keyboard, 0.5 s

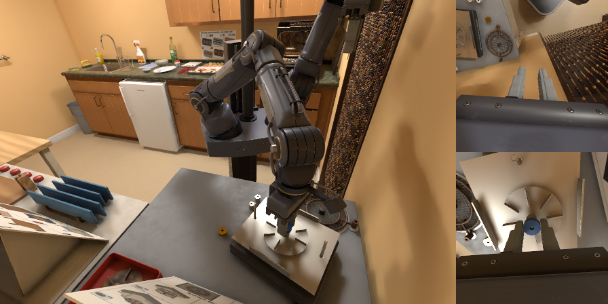R 112 429 312, 0 100 0, -71 0 -70, 26. L 316 97 609, 1 100 0, 63 0 77, 20. Base. Camera 539, -3 56 83, 100 6 0

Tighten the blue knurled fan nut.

R> z15
